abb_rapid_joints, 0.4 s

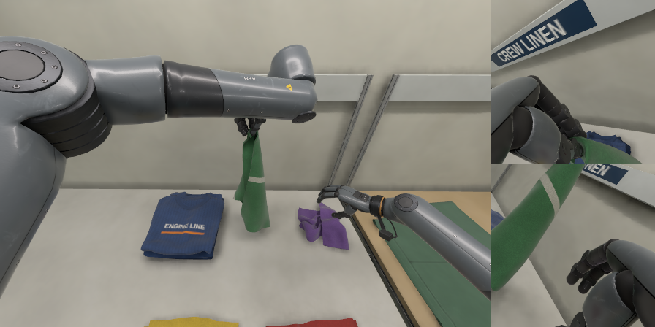R joints -8 63 3 109 107 -38 -49, 550 -339 1048, 38 32 -87, 65 57 50, 52, tips 17 13 123, 27 81 124, 6 81 124, -16 81 121. L joints 120 24 -94 78 81 -94 114, 638 -69 1319, 15 5 -99, -77 -62 -15, 0, tips 12 -39 123, 24 -51 125, 6 -55 126, -13 -47 121. Torso joints 788. Base. Head -5 36. Camera 137 -8 1558, 81 -7 -59, -9 -100 0
T_ROB_R: MoveAbsJ [-8.0,62.7,3.2,108.9,107.0,-38.3,-49.3], vmax, fine, tool0;
T_ROB_R: g_MoveTo 51.8;
T_ROB_R: Set_thumb [17.1,12.9,123.2];
T_ROB_R: Set_index [26.7,81.3,124.2];
T_ROB_R: Set_middle [5.6,81.0,124.4];
T_ROB_R: Set_ring [-15.6,80.8,121.3];
T_ROB_L: MoveAbsJ [120.1,23.8,-94.4,77.8,81.5,-93.9,113.7], vmax, fine, tool0;
T_ROB_L: g_MoveTo 0.0;
T_ROB_L: Set_thumb [12.4,-39.2,123.2];
T_ROB_L: Set_index [23.8,-50.8,125.0];
T_ROB_L: Set_middle [5.6,-54.9,126.1];
T_ROB_L: Set_ring [-12.6,-47.5,121.3];
Set_torso [787.8];
Set_base [0.0,0.0,0.0];
Set_head [-4.9,36.0];

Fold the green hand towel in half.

T_ROB_R: MoveAbsJ [-10.0,63.9,4.2,110.1,106.1,-37.5,-47.8], vmax, fine, tool0;
T_ROB_R: g_MoveTo 52.2;
T_ROB_R: Set_thumb [17.0,13.0,123.2];
T_ROB_R: Set_index [27.0,81.3,124.2];
T_ROB_R: Set_ring [-16.1,80.9,121.4];
T_ROB_L: MoveAbsJ [119.8,27.3,-95.1,84.6,74.7,-86.9,108.2], vmax, fine, tool0;
T_ROB_L: Set_thumb [22.5,-79.9,100.2];
T_ROB_L: Set_index [21.9,-24.6,111.3];
T_ROB_L: Set_middle [5.6,-39.1,118.0];
T_ROB_L: Set_ring [-13.1,-48.0,120.9];
Set_head [-4.9,36.1];
